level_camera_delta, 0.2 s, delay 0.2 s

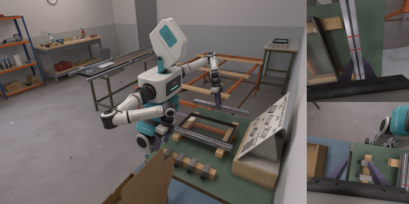R 9 732 858, -17 98 12, 58 0 82, 80. L 454 731 1267, 18 98 -11, 57 -1 82, 35. Base. Camera 880, -3 47 88, 100 5 0

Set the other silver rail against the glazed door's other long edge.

R500500500500500500500 L454502438499501501485 B500500500
